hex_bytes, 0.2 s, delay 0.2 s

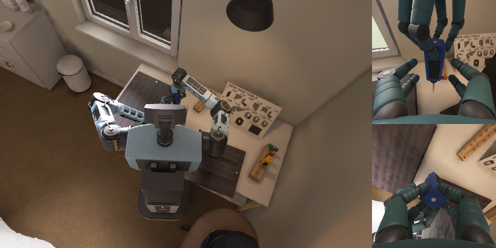R 54 1348 789, 0 100 0, 100 0 6, 15, tips 20 -16 129, 19 15 130, -19 17 130, -19 -19 130. L 26 1384 758, 64 26 73, 75 0 -66, 62, tips 19 39 131, 19 -39 131, -19 -39 131, -19 39 131. Base. Camera 2448, 7 91 40, 100 -8 0

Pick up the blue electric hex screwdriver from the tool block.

802805801800800800FF280080080080080080080080080080080080080A80486880080080071B800800800800800800800800800800800800800800800
